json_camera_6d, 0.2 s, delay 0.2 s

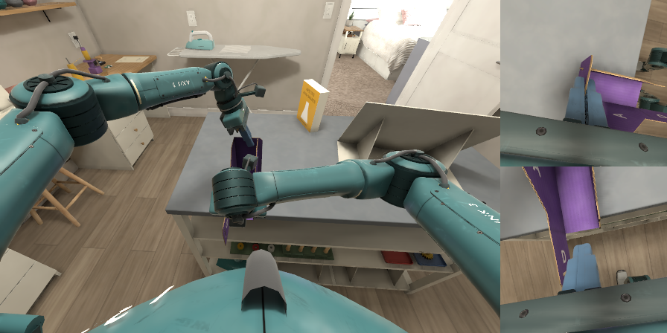R -21 112 482, 1 35 94, 100 4 -3, 0. L 0 -77 594, 38 69 62, -9 69 -71, 1. Base. Head 3 45. Camera 538, 0 -71 -70
{"right": {"position": [-0.021, 0.112, 0.482], "rotation": [0.051, -0.937, 0.345, 0.999, 0.043, -0.031], "gripper": 0.000}, "left": {"position": [0.000, -0.077, 0.594], "rotation": [0.919, -0.216, -0.330, -0.093, 0.695, -0.713], "gripper": 0.001}, "base": [0.000, 0.000, 0.000], "head": [0.050, 0.779]}

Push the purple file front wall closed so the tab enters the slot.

{"right": {"position": [-0.076, 0.113, 0.502], "rotation": [0.051, -0.937, 0.346, 0.999, 0.043, -0.030], "gripper": 0.000}, "left": {"position": [0.001, -0.098, 0.623], "rotation": [0.920, -0.223, -0.323, -0.077, 0.704, -0.706], "gripper": 0.000}, "base": [0.000, 0.000, 0.000], "head": [0.048, 0.778]}
